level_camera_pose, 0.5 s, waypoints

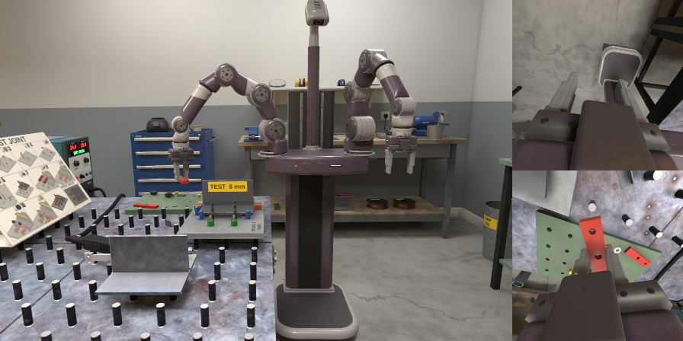R -320 310 1435, -4 100 6, -87 -1 -50, 28. L 511 249 1226, 0 100 1, -100 0 6, 65. Base. Camera 481, 0 19 98, 100 2 0
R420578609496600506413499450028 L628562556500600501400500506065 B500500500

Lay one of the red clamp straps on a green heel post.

R445565581498600506404500470016
